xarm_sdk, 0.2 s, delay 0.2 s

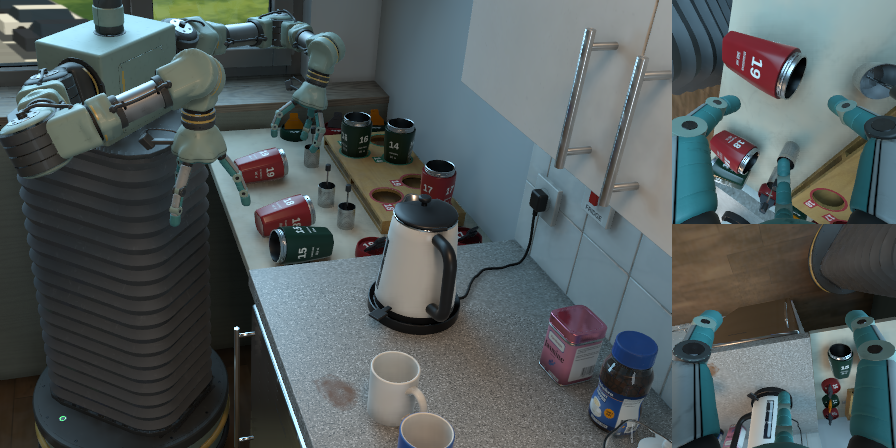R 439 -299 1124, 0 0 -100, 0 100 0, 142, tips 0 -82 147, 71 41 147, -71 41 147. L 337 327 976, -16 -30 -94, -14 95 -28, 108, tips 0 62 147, 54 -31 147, -53 -31 147. Base. Camera 1125 -1365 1827, -31 80 -51, 91 40 6
right.set_servo_cartesian([438.5, -298.6, 1123.9, 179.9, -0.1, -180.0])
right.set_gripper_position(850)
right.move_thumb(0.0, -81.8, 146.7)
right.move_index(70.7, 40.8, 146.7)
right.move_middle(-70.7, 40.8, 146.7)
left.set_servo_cartesian([337.4, 327.1, 976.2, -163.6, -11.0, -174.8])
left.set_gripper_position(648)
left.move_thumb(0.0, 62.5, 146.5)
left.move_index(53.6, -31.0, 146.8)
left.move_middle(-53.5, -31.3, 146.9)
base.move(0.0, 0.0, 0.0)

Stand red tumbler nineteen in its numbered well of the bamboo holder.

right.set_servo_cartesian([438.6, -298.8, 1123.9, 179.9, -0.1, -180.0])
left.set_servo_cartesian([281.8, 321.9, 968.7, -166.4, -21.9, -165.4])
left.set_gripper_position(649)
left.move_thumb(0.0, 62.7, 146.5)
left.move_index(53.9, -31.3, 146.8)
left.move_middle(-53.7, -31.6, 146.8)
base.move(0.0, -0.1, 0.0)
